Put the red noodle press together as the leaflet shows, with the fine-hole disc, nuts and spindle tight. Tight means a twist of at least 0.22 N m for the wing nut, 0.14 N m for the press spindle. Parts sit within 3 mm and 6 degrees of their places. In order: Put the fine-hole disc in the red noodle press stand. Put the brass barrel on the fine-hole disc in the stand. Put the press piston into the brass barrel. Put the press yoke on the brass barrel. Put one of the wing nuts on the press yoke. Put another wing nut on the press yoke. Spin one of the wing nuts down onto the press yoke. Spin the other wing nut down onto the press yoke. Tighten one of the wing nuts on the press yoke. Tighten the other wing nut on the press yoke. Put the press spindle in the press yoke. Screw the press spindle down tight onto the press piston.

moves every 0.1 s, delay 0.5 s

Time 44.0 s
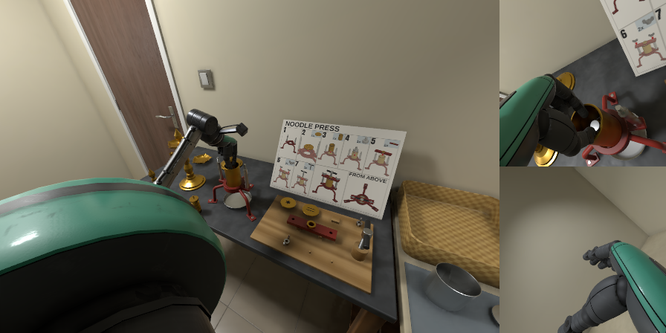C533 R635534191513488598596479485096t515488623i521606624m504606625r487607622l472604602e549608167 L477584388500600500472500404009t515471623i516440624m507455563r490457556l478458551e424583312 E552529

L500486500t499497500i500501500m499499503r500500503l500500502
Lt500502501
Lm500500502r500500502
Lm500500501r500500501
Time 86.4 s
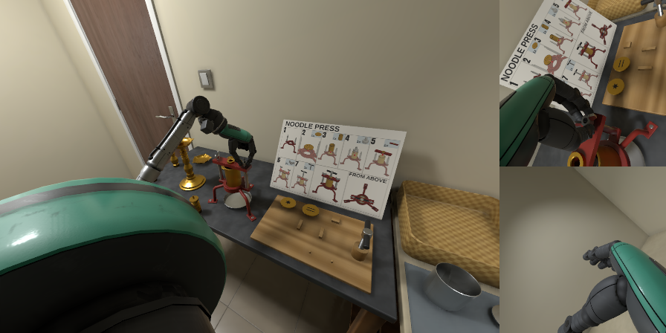C533 R635534191513488598596479485096t515488623i521606624m504606625r487607622l472604602e549608167 L489576380503600501401503489008t515466624i524443625m505444625r490457556l478458551e421571320 E552529

Lt500493498i499504499m500503499
Lt500501500i500501500m500501500
Li500499500m500499500
Lt500502500i500499500m500498500
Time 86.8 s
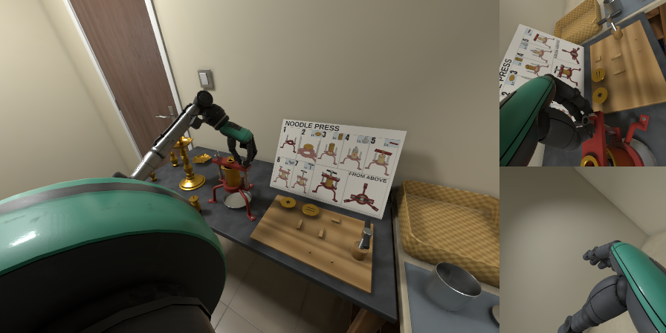C533 R635534191513488598596479485096t515488623i521606624m504606625r487607622l472604602e549608167 L489576380504600500402503519007t516466624i524443625m505444625r490457556l478458551e422562325 E552529

Lt500502500i500498500m500497500
Lt500503500i500497500m500497500
Lt500508500i500490499m500489500r500502504l500501503
Lt500508500i499489500m501486500r500501504
Lm501491500r500502507l501502506
hold
Lm500501500r500500504l500500503
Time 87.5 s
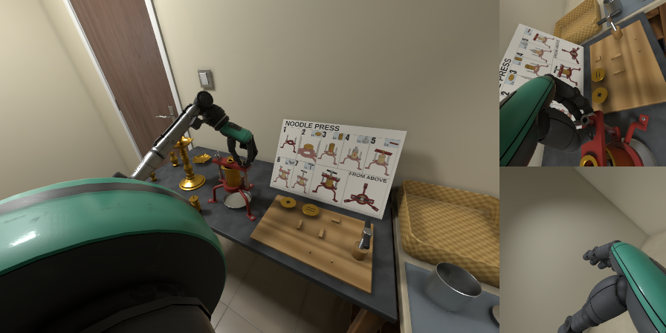C533 R635534191513488598596479485096t515488623i521606624m504606625r487607622l472604602e549608167 L489577380503600500402503519013t516469624i525441626m505441625r490457556l478458551e422562325 E552529

Lt499500500m500501500r500500502l500500502
L500497500r500500502
L500491500
L500485500r500500502l501500501
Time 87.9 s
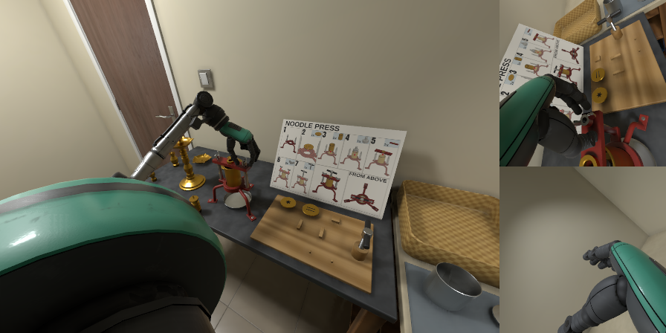C533 R635534191513488598596479485096t515488623i521606624m504606625r487607622l472604602e549608167 L488577380503600500402503519033t516477624i524430626m506429625r490459563l479461557e422562325 E552529

L500480500
L500480500
L500483500
L500489500
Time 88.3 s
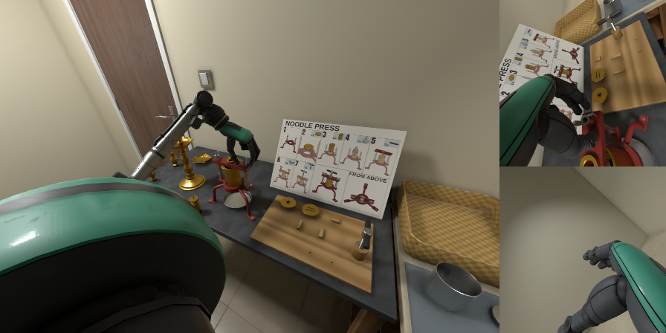C533 R635534191513488598596479485096t515488623i521606624m504606625r487607622l472604602e549608167 L488576380503600500402503519033t515477624i524429626m506429625r490459565l478461559e422562325 E552529

hold
L500499500
hold
hold
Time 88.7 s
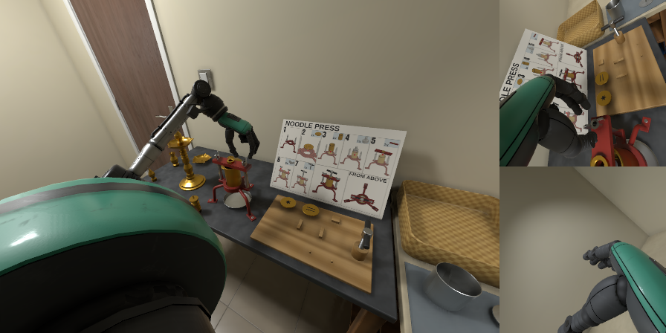C533 R635534191513488598596479485096t515488623i521606624m504606625r487607622l472604602e549608167 L489568380503600500402503519033t515477624i524429626m506430625r490459566l479461559e423559327 E552529

Lt501500500
Lt515494500i501490501m500495501r500501501
Lt540474492i502465497m500473504r500500517l500501506
Lt550454477i503441482m500450499r497473548l496493529
Lt535441461i502444474m499430479r493421545l488461544
Lt501441455i500468480m498446474r493403514l479424523
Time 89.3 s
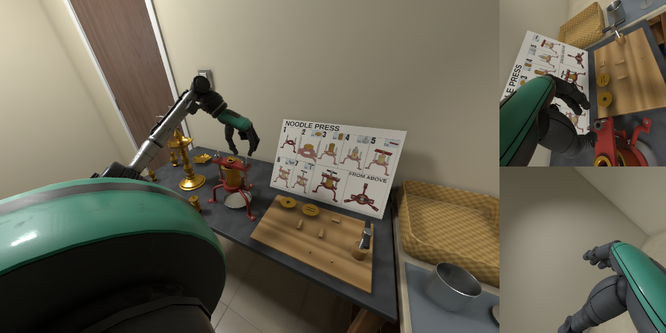C533 R635534191513488598596479485096t515488623i521606624m504606625r487607622l472604602e549608167 L489567380503600500402503519033t515477624i524429626m506430625r490459566l479461559e423557327 E552529

Lt489462471i500488490r496425483l484426496
Lt492484487i500494494m499495495r500474487l494457483
Lt497499500i497506506m499509508r500496497l500491493
Lt497515510i491536523m499547522r501520512l500505504
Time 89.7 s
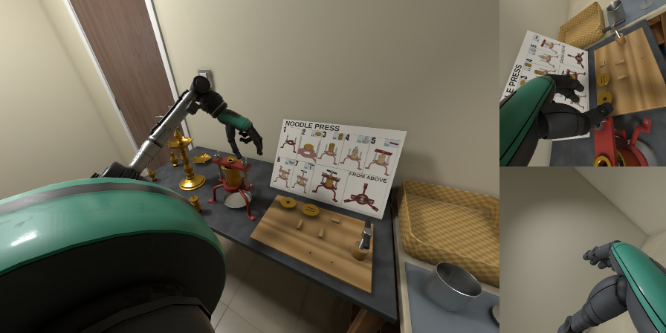C533 R635534191513488598596479485096t515488623i521606624m504606625r487607622l472604602e549608167 L489567380503600500402503519044t563445611i526382617m506390628r488450604l480458579e423557327 E552529

Lt488529514i491570527m500589503r504569511l506540515
Lt477541508i495577515m502591464r506593477l515572495
Lt468542495m503556453r506571451l517568467
Lt475530493i501530495r503529457l505538460
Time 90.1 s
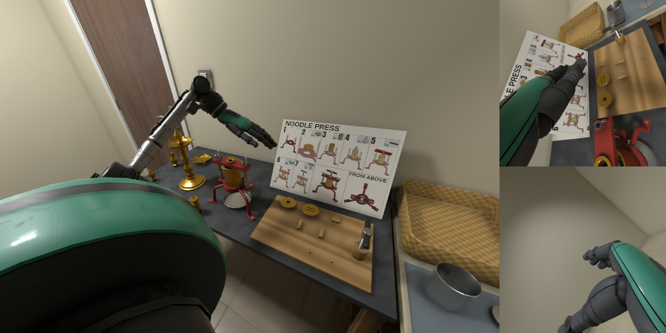C533 R635534191513488598596479485096t515488623i521606624m504606625r487607622l472604602e549608167 L489567380503600500402503519029t560398575i526360600m504350606r483361603l459381589e423557327 E552529

Lt487515495i500510497m501503491l505508474
Lt496504498i500506498m500501494r500501494l503500494
L500500500500499499500t498502499m500500495r500499495l501500496
L500500500501494498500t498502498i500502500l501500497
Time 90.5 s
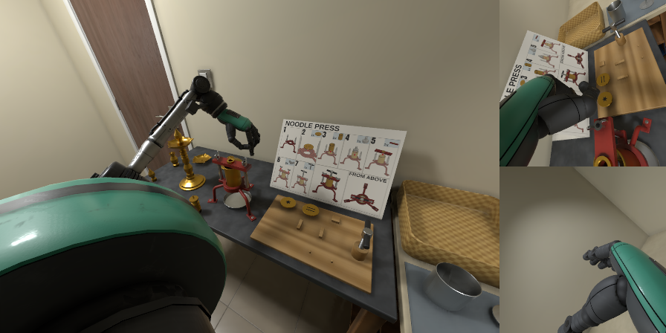C533 R635534191513488598596479485096t515488623i521606624m504606625r487607622l472604602e549608167 L489567380503600500402503519000t536438587i517441628m505454588r489457588l472453588e423557327 E552529

L500501501501487496500i500501500
L500501502501480494500t499501499i500501500
L500501503502476492500i500499500
L500501503502474492500i500499500
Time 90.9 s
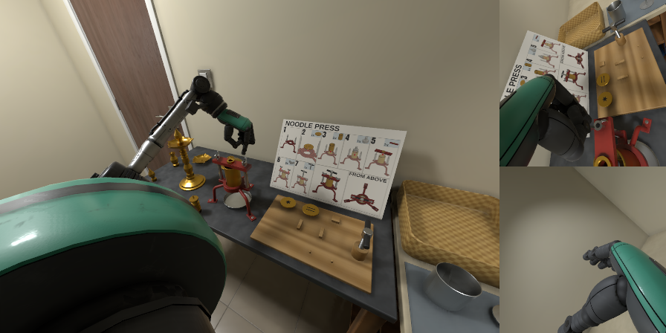C533 R635534191513488598596479485096t515488623i521606624m504606625r487607622l472604602e549608167 L489567380504600500402504519000t523454582i517452624m506457577r490461569l477461563e423557327 E552529

L500502503502473492500e496527479
L501502503502473492500i500501500
L501502502503473492500i500502500
L501501502503474492500i500501500
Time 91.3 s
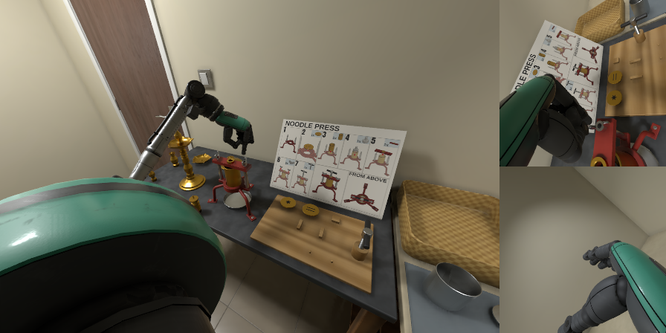C533 R635534191513488598596479485096t515488623i521606624m504606625r487607622l472604602e549608167 L489567381510599503400510499000t521456580i517453624m506457575r490459566l478461560e422564324 E552529

L501501502502475492500i500499500
L501501502502479493500
L501502502501484495500
L500501501
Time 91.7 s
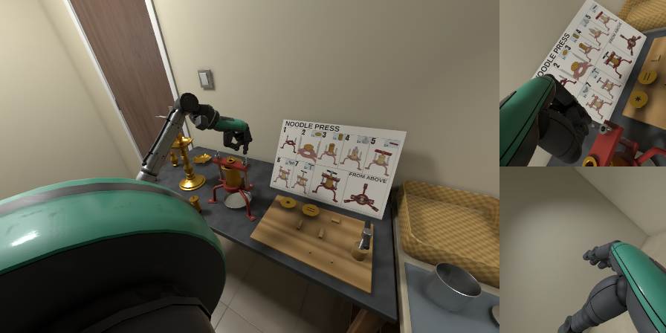C533 R635534191513488598596479485096t515488623i521606624m504606625r487607622l472604602e549608167 L489568383519598511409521464000t521456580i517452624m506457575r490459566l478461560e421575317 E552529

L500500500500497499500i500498501
hold
hold
L504505487
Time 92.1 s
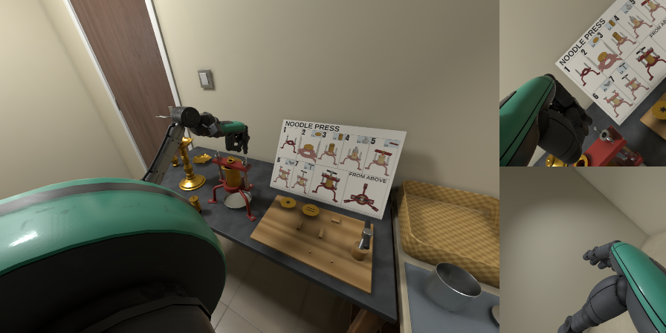C533 R635534191513488598596479485096t515488623i521606624m504606625r487607622l472604602e549608167 L490568384524595521428532438000t521456580i518454624m506457575r490459566l478461560e421583309 E552529

L507510475
L506515478
L501516490
L497512495
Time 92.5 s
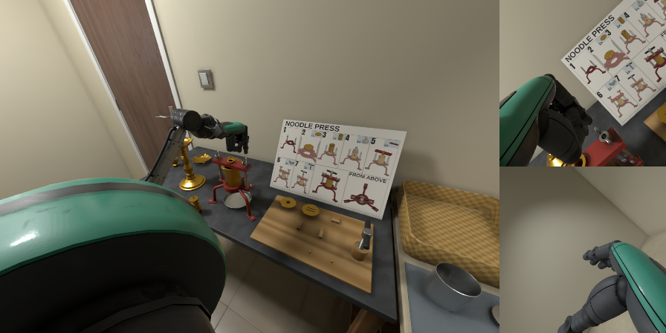C533 R635534191513488598596479485096t515488623i521606624m504606625r487607622l472604602e549608167 L490568384524594522432533434000t521456580i518453624m506457575r490459566l478461560e422585308 E552529

L492506494
L484500496
L477500500
L479500511
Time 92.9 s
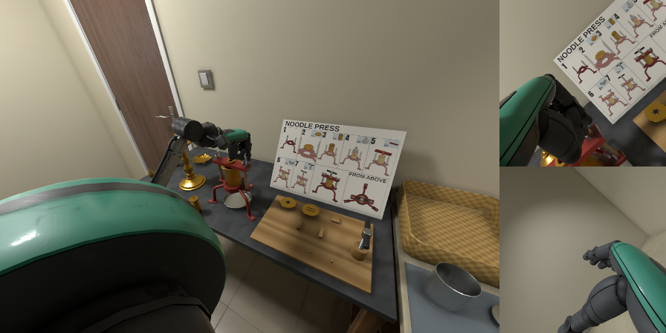C533 R635534191513488598596479485096t515488623i521606624m504606625r487607622l472604602e549608167 L492574377524594523432533434000t521456580i518452625m506457575r490459566l478461560e421589302 E552529

L485500520
L498500525
L511500523i499499500
L522500512i499497501
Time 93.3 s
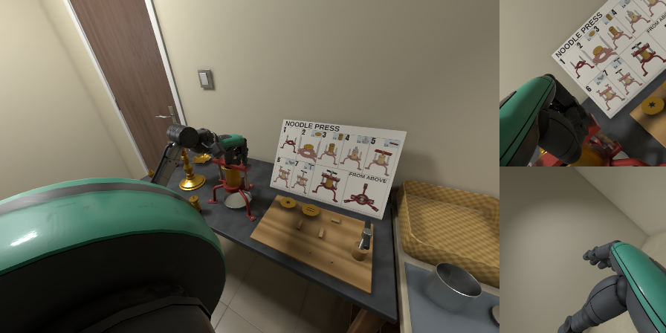C533 R635534191513488598596479485096t515488623i521606624m504606625r487607622l472604602e549608167 L487575375524594522432533434000t521456580i518451625m506457575r490459566l478461560e421591298 E552529

L526500499i499497501
L523500486
L515500477i499496501
L501500475
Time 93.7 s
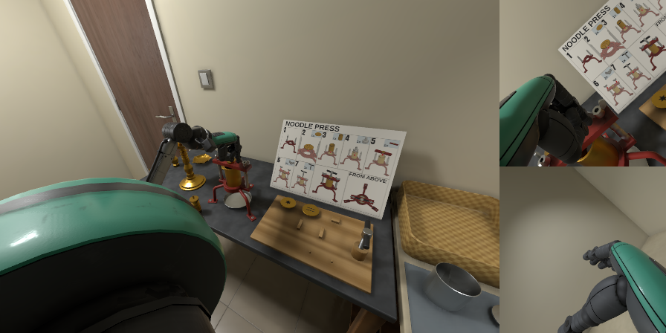C533 R635534191513488598596479485096t515488623i521606624m504606625r487607622l472604602e550608167 L484575383524595522432533434000t521456580i518455624m506457575r490459566l478461560e421590300 E552529

L488499478
L477500489i499499500
L473500501i500502499e494501490
L478500515i500503499
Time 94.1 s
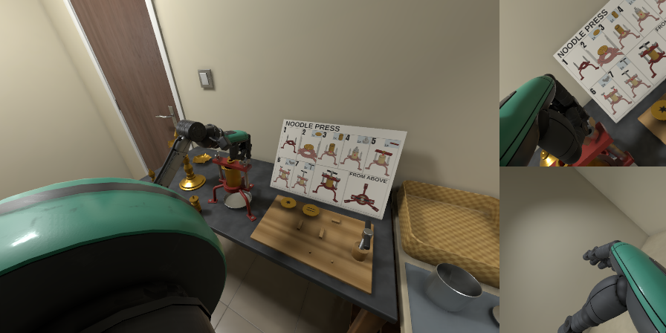C533 R635534191513488598596479485096t515488623i521606624m504606625r487607622l472604602e549608166 L492575381524595522432533434000t521456580i517452625m506457575r490459566l478461560e422588304 E552529

L487500524i500505499
L500500526i500503499
L513501521i500503499
L523500509i500502500
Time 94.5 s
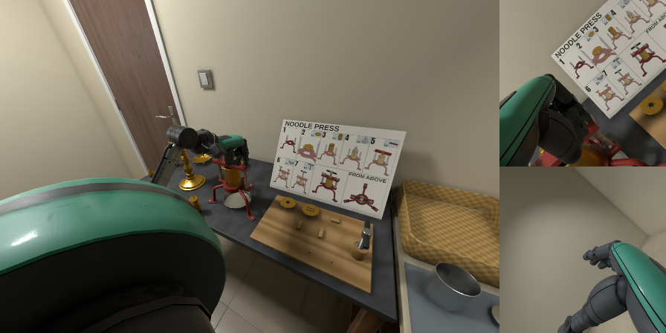C533 R635534191513488598597479485096t515488623i521606624m504606625r487607622l472604602e549608167 L486575375524594522432533434000t521456580i516446626m506457575r490459566l478461560e420591297 E552529

L526500497
L522500484i499497501
L513500476i499498501
L499500475i499498501
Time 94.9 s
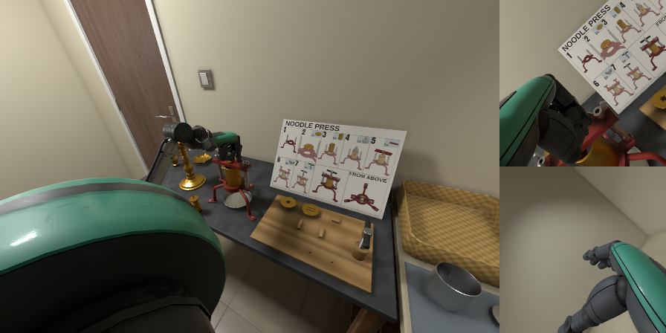C533 R635534191513488598596479485096t515488623i521606624m504606625r487607622l472604602e550608167 L485575384524595522432532434000t521456580i518457622m506457575r490459566l478461560e421588302 E552529

L486499480i499497501
L476500491
L474500504i500501500
L479501516
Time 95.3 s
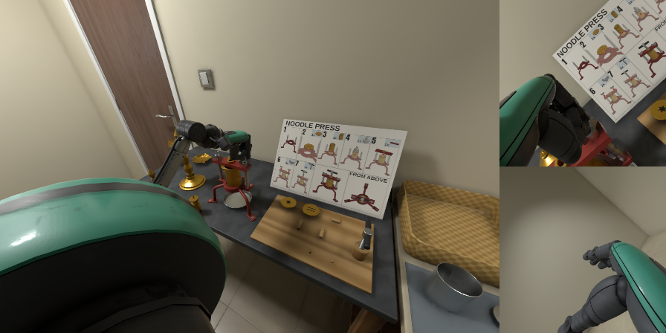C533 R635534191513488598596479485096t515488623i521606624m504606625r487607622l472604602e549608166 L493575379524595522432533434000t521456580i517454624m506457575r490459566l478461560e421588302 E552529

L489500524i500503499
L503500525i500501500
L516500519
L524500506
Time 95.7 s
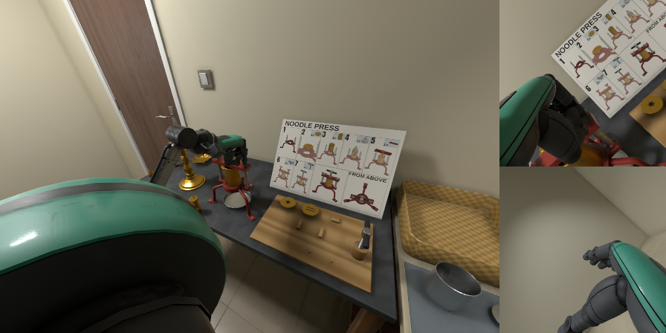C533 R635534191513488598597479485096t515488623i521606624m504606625r487607622l472604602e549608167 L487575375524594523432533434000t521456580i517449626m506457575r490459566l478461560e420591297 E552529

L526500495
L520500483i499497501
L511500476i499497501
L496500475i499497501
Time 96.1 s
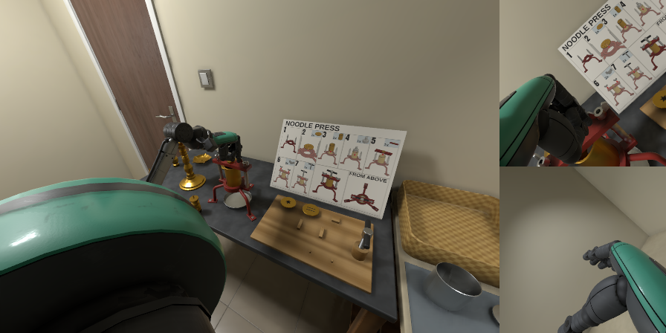C533 R635534191513488598596479485096t515488623i521606624m504606625r487607622l472604602e550608167 L484576383524595522432532434000t521456580i518456623m506457575r490459566l478461560e421589300 E552529

L484499481
L476500493i500502499
L474500506i500503499
L481500518i500502499
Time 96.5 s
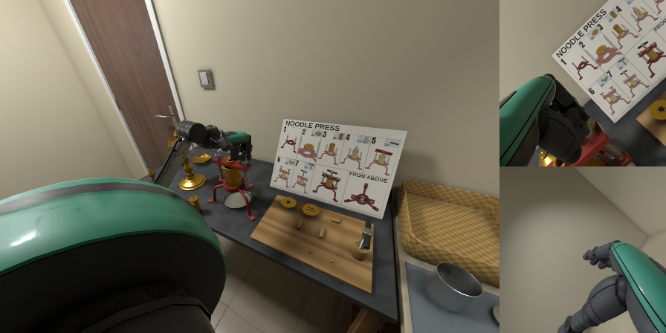C533 R635534191513488598596479485096t515488623i521606624m504606625r487607622l472604602e549608166 L492576380524595522432532434000t521456580i517452625m506457575r490459566l478461560e421588303 E552529

L491500525i500504499
L505500524i499499500
L517501517i499499500e500489517
L525500505i499498500
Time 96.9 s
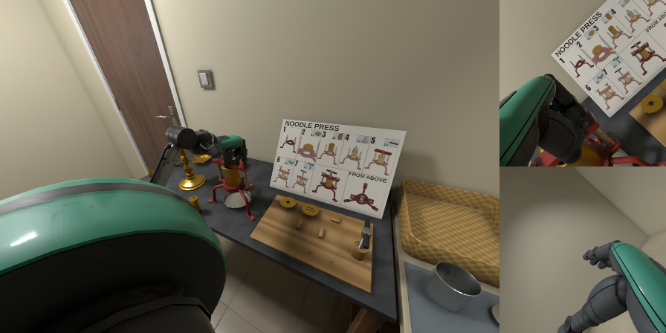C533 R635534191513488598597479485096t515488623i521606624m504606625r487607622l472604602e549608167 L486576375524594523432533434000t521456580i517448626m506457575r490459566l478461560e420591297 E552529

L526500493i499499500
L519499481i499498500
L508500475i499497501
L493500477
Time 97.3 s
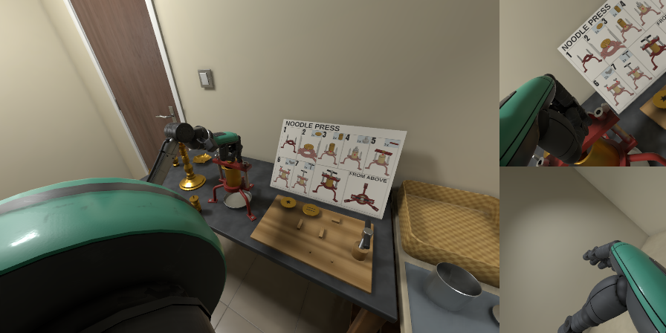C533 R635534191513488598596479485096t515488623i521606624m504606625r487607622l472604602e550608167 L485576383524595522432532434000t521456580i518455623m506457575r490459566l478461560e421589301 E552529

L482500484i499497501
L480500495i499497501
L484499502i499499500
L491492505i500501499
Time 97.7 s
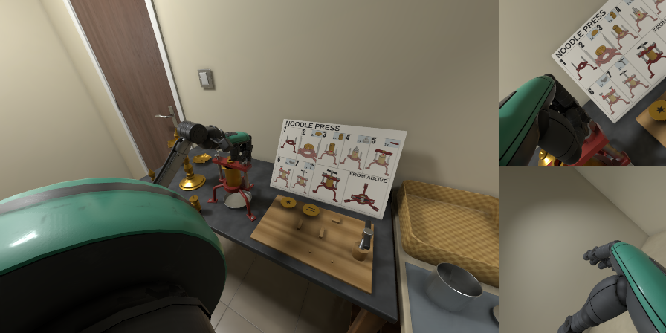C533 R635534191513488598596479485096t515488623i521606624m504606625r487607622l472604602e549608166 L493576380524595522432533434000t521456580i518454624m506457575r490459566l478461560e421587303 E552529

L497485505
L506480517i500501500
L513481528
L513488524i500501500
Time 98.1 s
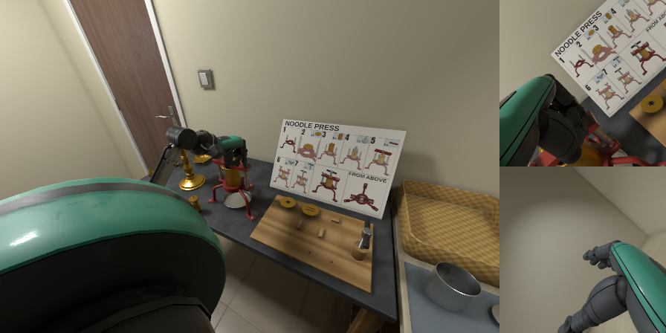C533 R635534191513488598596479485096t515488623i521606624m504606625r487607622l472604602e549608167 L487576375524594522432533434000t521456580i517449625m506457575r490459566l478461560e419590297 E552529

L506495511
L501498501
hold
hold
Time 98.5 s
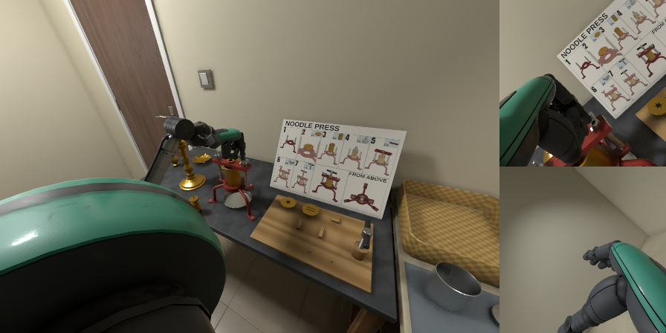C533 R635534191513488598596479485096t515488623i521606624m504606625r487607622l472604602e550608167 L487570380524595522432533434000t521456580i517450625m506457575r490460566l478461560e420588301 E552529

hold
L494501504
L487500508
L477500513
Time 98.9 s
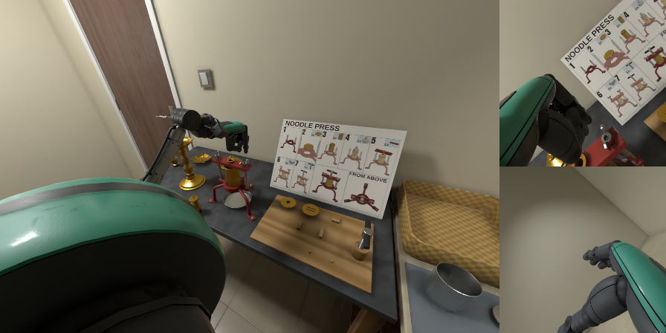C533 R635534191513488598596479485096t515488623i521606624m504606625r487607622l472604602e549608167 L490568384524595522432533434000t521456580i517452625m506457575r490460566l478461560e420583308 E552529

L471500517
L466500521
L464500522
L465499521
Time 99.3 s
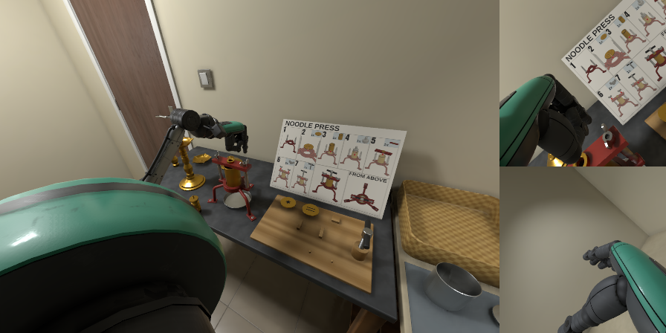C533 R635534191513488598597479485096t515488623i521606624m504606625r487607622l472604602e549608167 L488568385524595522432533434000t521456580i517452625m506457575r490460566l478461560e420583308 E552529

L469500518
L477499513
L485500509
L492499505
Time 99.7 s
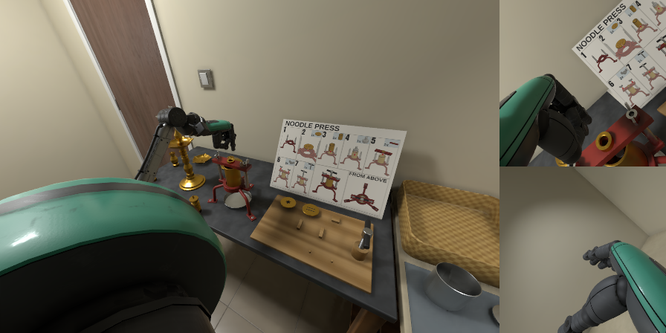C533 R635534191513488598596479485096t515488623i521606624m504606625r487607622l472604602e549608167 L475568393524595522432533434000t521456580i517452625m506457575r490460566l478461560e420583308 E552529

hold
hold
hold
L504505487
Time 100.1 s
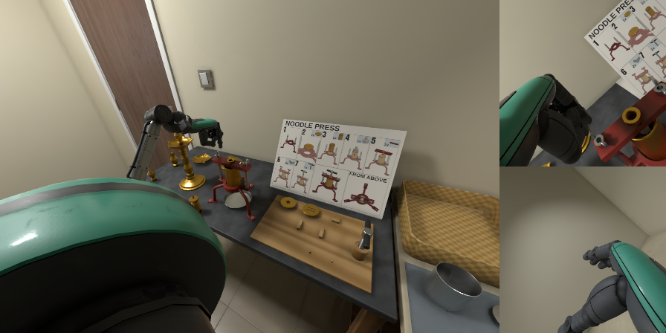C533 R635534191513488598596479485096t515488623i521606624m504606625r487607622l472604602e550608167 L465568398524595522432533434000t521456580i517452625m506457575r490460566l478461560e420581309 E552529

L507509477e497513481
L506514480
L503516491
L498512495
L494506493
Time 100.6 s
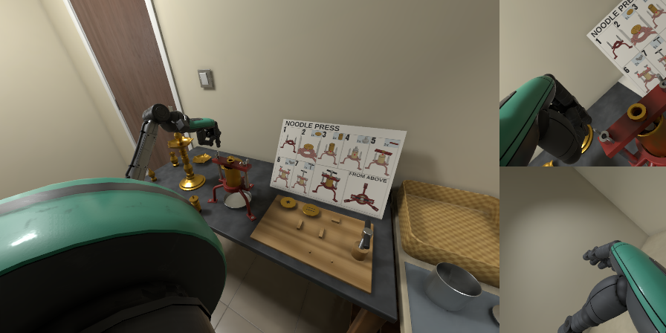C533 R635534191513488598596479485096t515488623i521606624m504606625r487607622l472604602e549608167 L464568399524595522432533434000t521456580i517452625m506457575r490460566l478461560e420581310 E552529

L485501493
L479499497
L478499507i500501500
L482500517i500502499
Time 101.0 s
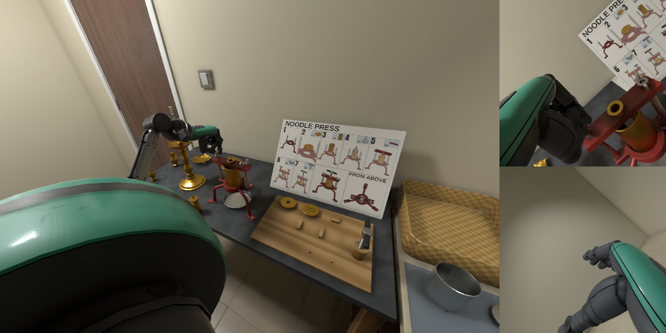C533 R635534191513488598596479485096t515488623i521606624m504606625r487607622l472604602e549608167 L466573393524594522432533434000t521456580i517452625m506457575r490460566l478461560e419586304 E552529

L493500524i500502499
L506500524
L518500515i499496501
L525500504i499495502
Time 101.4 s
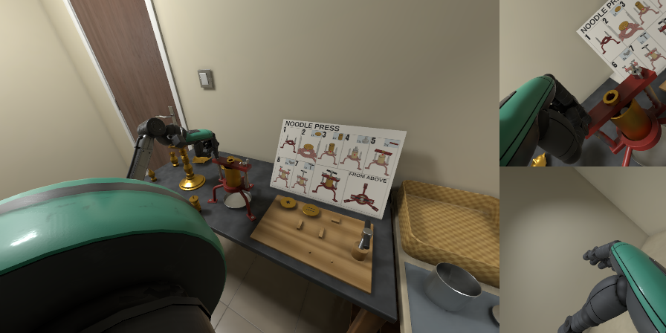C533 R635534191513488598597479485096t515488623i521606624m504606625r487607622l472604602e549608167 L461575391524594522432533434000t521456580i517450625m506457575r490460566l478461560e419587301 E552529

L525500491i499494502
L519500482i499497501
L507500476i500497501
L495500476
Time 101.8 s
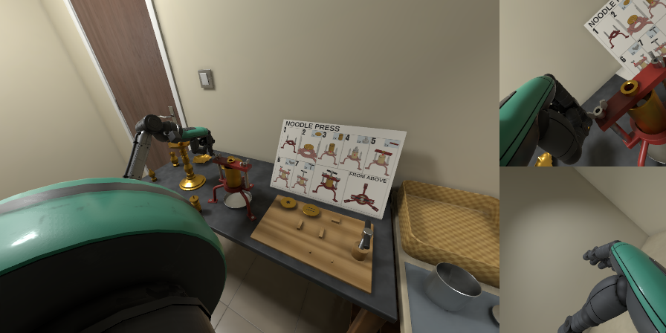C533 R635534191513488598596479485096t515488623i521606624m504606625r487607622l472604602e550608167 L458575398524595522432532434000t521456580i518456623m506457575r490460566l478461560e419584306 E552529

L482500484
L475500495i500502499
L475500508500500500500
L481500518
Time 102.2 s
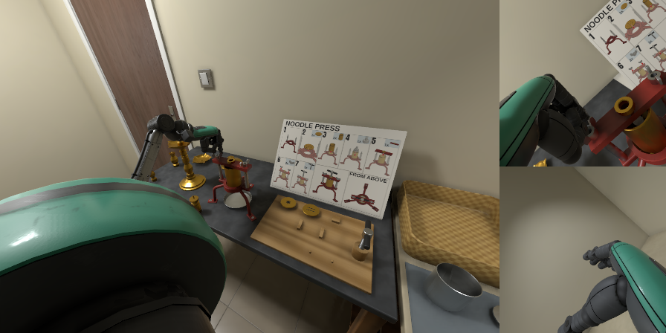C533 R635534191513488598596479485096t515488623i521606624m504606625r487607622l472604602e550608166 L466575397524595522432532434000t521456580i517452625m506457575r490460566l478461560e420585305 E552529

L493500524
L506500524i499498501
L518500515i499498501
L525500505
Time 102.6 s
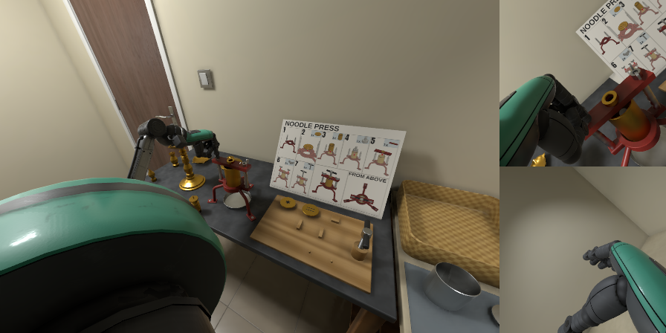C533 R635534191513488598597479485096t515488623i521606624m504606625r487607622l472604602e549608167 L461575390524594522432533434000t521456580i517449625m506457575r490460566l478461560e419588301 E552529

L525500492i499495502
L520500482
L508500476i499496501e496508484
L495500476
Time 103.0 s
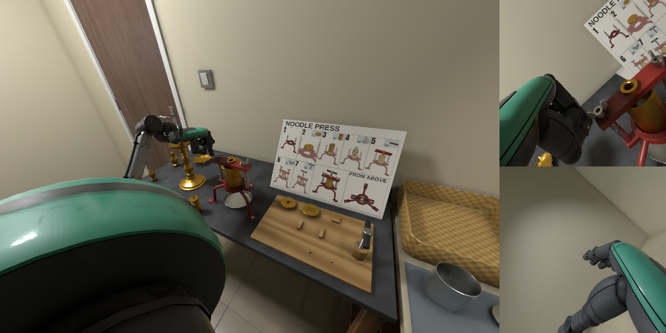C533 R635534191513488598596479485096t515488623i521606624m504606625r487607622l472604602e550608167 L458575398524595522432533434000t521456580i518456623m506457575r490460566l478461560e419584306 E552529

L482500484i500499500
L476500494i500501500
L476500507i500503499
L480500518i500504499
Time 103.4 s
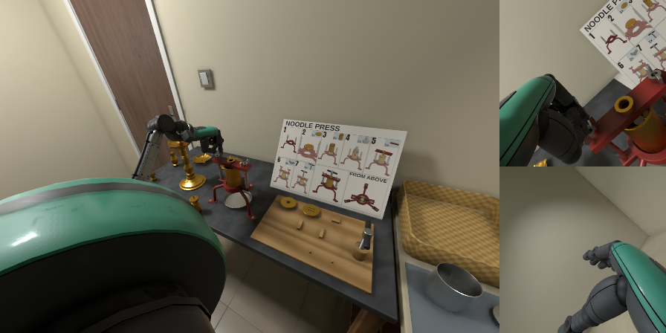C533 R635534191513488598596479485096t515488623i521606624m504606625r487607622l472604602e549608166 L467575395524595523432533434000t521456580i517449625m506457575r490460566l478461560e419586304 E552529

L490501524
L503501525i500501500
L517500517i500502499
L525499507
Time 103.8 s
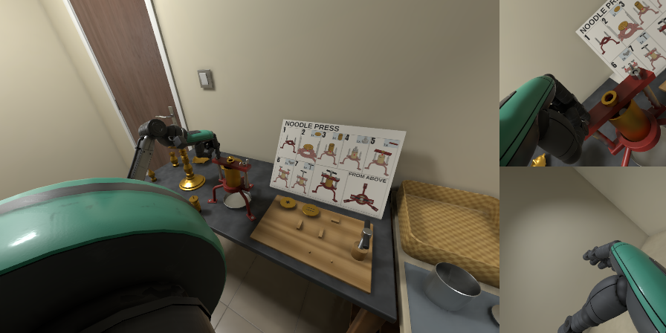C533 R635534191513488598596479485096t515488623i521606624m504606625r487607622l472604602e549608167 L462575390524594523432533435000t521456580i516446626m506457575r490460566l478461560e418587300 E552529

L525499492
L520500482i499496502
L509500476
L497500476i499499501
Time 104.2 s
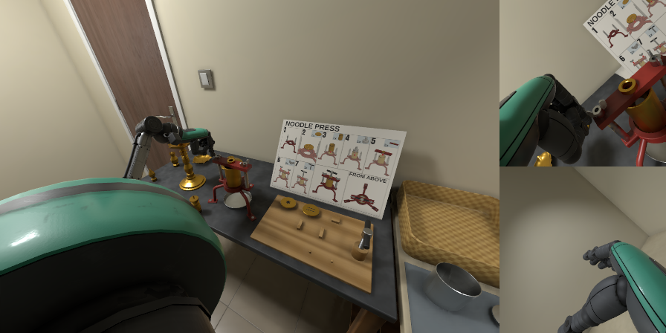C533 R635534191513488598596479485096t515488623i521606624m504606625r487607622l472604602e550608167 L458576398524595522432533435000t521456580i517454624m506457575r490460566l478461560e419584305 E552529

L483500483
L476500493i500504499
L475500506i501505499
L480500517
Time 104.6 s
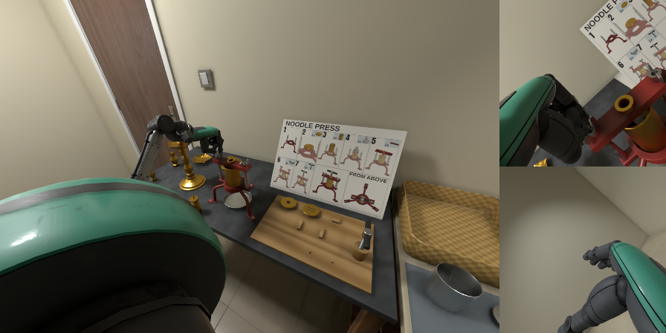C533 R635534191513488598596479485096t515488623i521606624m504606625r487607622l472604602e549608166 L466576397524595523432533434000t521456580i517452624m506457575r490460566l478461560e419584305 E552529

L491500523i500504499
L504500524
L517500517i500499500
L524500507i499497501
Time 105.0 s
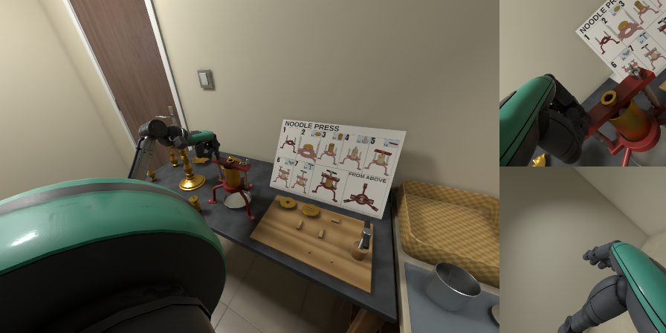C533 R635534191513488598597479485096t515488623i521606624m504606625r487607622l472604602e549608167 L462576390524594523432533434000t521456580i517449625m506457575r490460566l478461560e418588300 E552529

L525500493
L521500483i499495502
L510501477
L498500477i499500500
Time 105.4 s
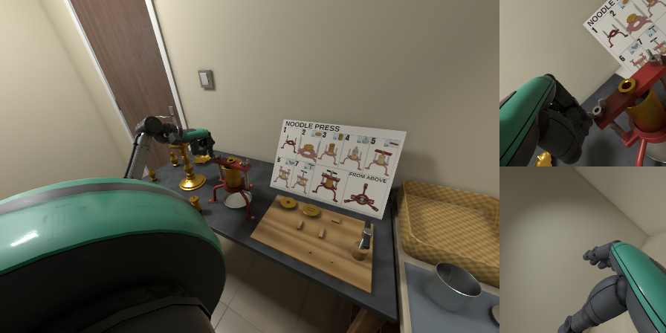C533 R635534191513488598596479485096t515488623i521606624m504606625r487607622l472604602e550608167 L459576399524595522432533434000t521456580i518458622m506457575r490460566l478461560e419584306 E552529

L489500483i499500500
L487498491i500503499
L491492497
L495485502i501507498e495490508
